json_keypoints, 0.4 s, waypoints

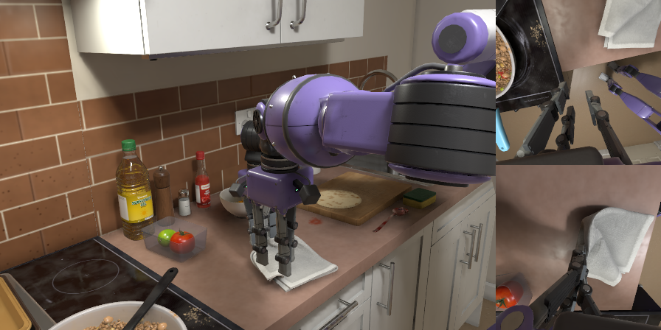R 535 -177 72, -1 0 -100, -52 85 1, 0. L 509 85 165, 0 0 -100, -71 -71 0, 30. Camera 551 791 562, 2 -95 -30, -100 -1 -4
{"right": {"points": [536.5, -177.3, 192.3, 540.3, -185.5, 72.3, 529.9, -168.5, 72.4]}, "left": {"points": [508.8, 84.6, 285.5, 491.5, 67.1, 165.4, 526.5, 102.2, 165.5]}}

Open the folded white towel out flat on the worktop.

{"right": {"points": [561.3, -221.1, 189.2, 560.2, -231.5, 69.3, 562.2, -211.6, 69.2]}, "left": {"points": [508.7, 84.5, 285.5, 491.4, 67.1, 165.4, 526.4, 102.2, 165.5]}}
